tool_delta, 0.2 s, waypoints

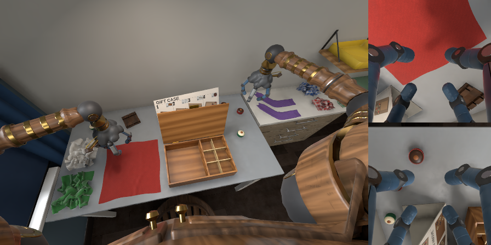R 438 679 670, 0 100 0, -57 0 -82, 70, tips 0 -45 179, 45 0 179, 0 45 179, -45 0 179. L -358 717 343, 0 100 -1, -93 0 -36, 70, tips 0 45 179, 44 0 179, 0 -45 178, -45 0 179. Base. Camera 911, 0 83 56, 100 0 0

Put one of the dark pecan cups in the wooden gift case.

R494490517501500500501t500500500i500500500m500500500r500500500 L470520500500499490499t500500500i500500500m500500500r500500500 B500500500
